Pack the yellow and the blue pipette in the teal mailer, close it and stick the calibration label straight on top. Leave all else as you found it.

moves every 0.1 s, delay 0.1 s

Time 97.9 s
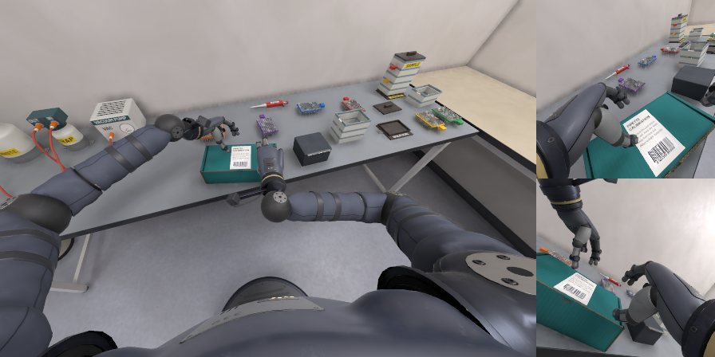C554 R502607346494571570494429571059t515510624i524584625m506584625r490540566l479539559e587604297 L470610373550587507477521405065t511498624i524418625m506418625r490460566l479461559e393577281

R533485504e535482494 L457482491
R533485505e534481492 L456484490
R531485504e532480491 L460484491t501499500
R519491502 L476490494
R506497501
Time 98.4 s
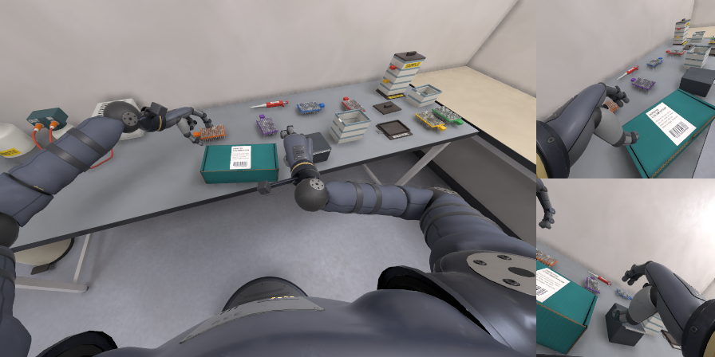C554 R520599348494571570494429571060t515509624i524584625m506584625r490540566l479539559e606594293 L448599368550587507477521405060t515491624i524416625m506416625r490460566l479461559e382571271

hold
hold
hold
hold
R500500499
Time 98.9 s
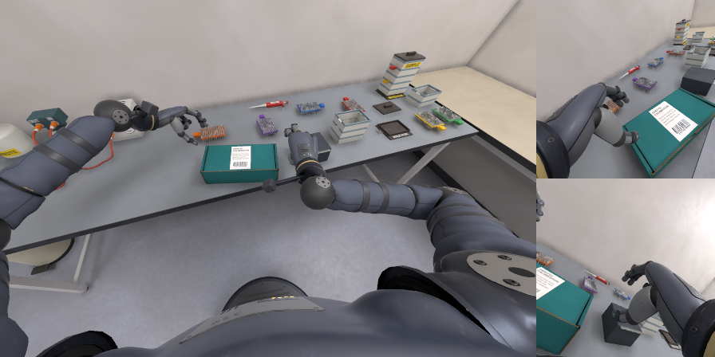C554 R522598349494571570494429571060t515509624i524584625m506584625r490540566l479539559e607593292 L446599368550587507477521405060t515491624i524416625m506416625r490460566l479461559e381571270

hold
hold
hold
hold
hold
